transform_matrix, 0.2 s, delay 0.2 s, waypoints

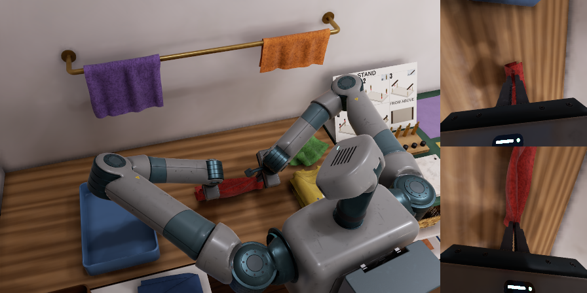R 525 -56 880, 43 -7 -90, 89 -16 44, 5. L 563 153 879, 43 -8 -90, 89 -16 43, 9. Base. Camera -296 489 2099, 62 -29 -73, -42 -91 0
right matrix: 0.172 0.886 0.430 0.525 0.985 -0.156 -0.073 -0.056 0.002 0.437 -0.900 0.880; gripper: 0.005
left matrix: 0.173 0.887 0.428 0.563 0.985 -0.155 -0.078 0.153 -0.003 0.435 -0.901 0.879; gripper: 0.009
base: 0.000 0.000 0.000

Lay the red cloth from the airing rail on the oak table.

right matrix: 0.173 0.880 0.442 0.492 0.985 -0.155 -0.077 -0.050 0.001 0.449 -0.894 0.853; gripper: 0.004
left matrix: 0.174 0.882 0.439 0.530 0.985 -0.154 -0.081 0.158 -0.004 0.446 -0.895 0.852; gripper: 0.007
